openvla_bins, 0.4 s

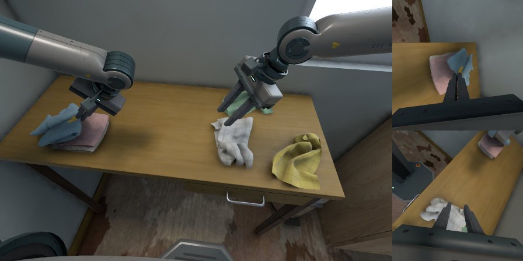R 88 -45 569, -42 51 75, -35 -86 38, 39. L -366 -49 614, -71 36 61, -70 -50 -51, 4. Base. Head 7 53. Camera 1413, 0 -60 -80

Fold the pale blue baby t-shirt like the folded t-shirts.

128 128 128 128 128 128 77 143 142 143 128 128 128 0 128 128 128 128 128
